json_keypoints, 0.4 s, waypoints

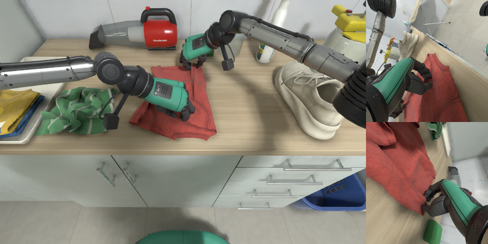R 686 -38 906, 49 -5 -87, -1 100 -6, 13, tips 15 33 125, 24 60 125, 6 61 126, -10 41 63, -22 39 59. L 447 14 910, 31 -16 -94, 19 98 -10, 11, tips 15 -34 124, 24 -60 125, 7 -60 125, -10 -40 66, -22 -39 59. Base. Head 0 46. Camera 131 0 1293, 60 0 -80, 0 -100 0
{"right": {"points": [627.8, -31.6, 1010.3, 686.4, -54.3, 906.8, 686.3, -21.7, 904.7], "thumb": [14.9, 32.8, 124.7], "index": [24.0, 60.0, 125.3], "middle": [6.2, 60.9, 125.6], "ring": [-10.0, 41.2, 63.3], "little": [-21.7, 38.8, 59.1]}, "left": {"points": [409.2, 33.0, 1021.9, 449.5, 28.7, 907.9, 443.6, -1.3, 911.1], "thumb": [14.9, -34.0, 124.2], "index": [23.8, -60.0, 125.1], "middle": [6.7, -59.7, 125.2], "ring": [-9.7, -40.0, 65.6], "little": [-21.6, -39.2, 59.2]}, "base": [0.0, 0.0, 0.000], "head": [0.001, 0.801]}

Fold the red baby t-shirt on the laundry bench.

{"right": {"points": [627.9, -42.9, 1009.5, 686.4, -48.6, 902.9, 686.2, -7.4, 908.7], "thumb": [14.9, 28.6, 124.5], "index": [24.0, 65.5, 125.3], "middle": [6.2, 65.2, 125.5], "ring": [-10.0, 40.2, 65.4], "little": [-21.0, 39.5, 58.8]}, "left": {"points": [403.6, 17.6, 1023.3, 450.6, 46.7, 914.6, 442.4, 4.7, 908.4], "thumb": [14.9, -27.3, 124.2], "index": [23.8, -65.8, 125.1], "middle": [6.7, -65.6, 125.2], "ring": [-9.8, -40.0, 65.8], "little": [-21.1, -39.1, 58.5]}, "base": [0.2, 0.0, 0.000], "head": [0.009, 0.800]}
